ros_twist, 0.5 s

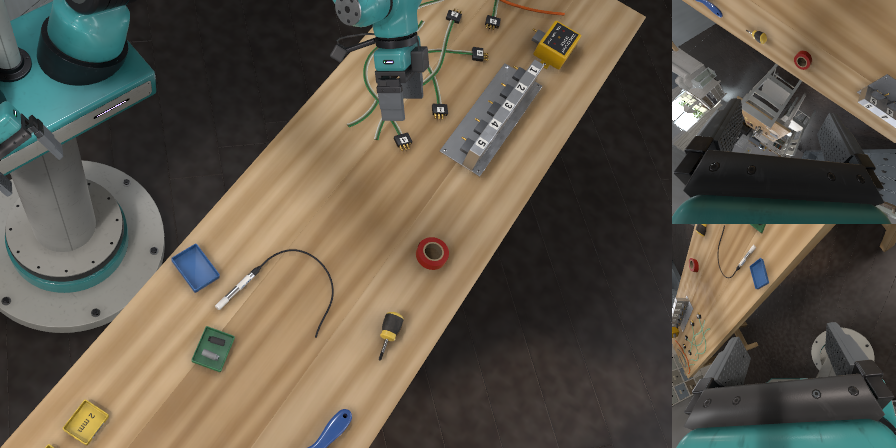R 366 -137 223, 56 30 -77, -13 -89 -44, 94. L 656 412 305, 59 -18 -79, -32 84 -43, 94. Camera 1124 -345 1451, -27 39 -88, 64 76 14

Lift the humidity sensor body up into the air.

right_twist: {linear: {x: 0.016, y: 0.018, z: -0.002}, angular: {x: -0.09, y: -0.05, z: 0.12}}
right_gripper: {position: 0.045}
left_twist: {linear: {x: 0.002, y: -0.053, z: -0.018}, angular: {x: -0.17, y: 0.09, z: 0.12}}
left_gripper: {position: 0.041}
